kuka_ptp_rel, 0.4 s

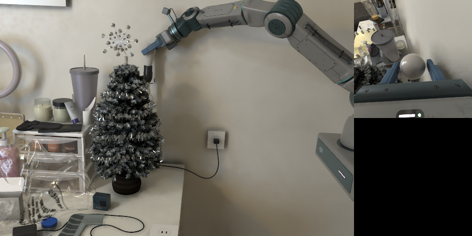R joints 2 49 -46 62 -106 -38 -52, 814 -293 497, 80 -17 -58, -21 -98 0, 65. Torso joints 598. Camera 622 1154 668, 5 -96 -29, -100 -6 4

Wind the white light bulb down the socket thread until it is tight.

PTP_REL {A1 0.57, A2 -0.10, A3 0.48, A4 -0.16, A5 0.53, A6 -0.83, A7 -1.22}
GRIP(50.6)
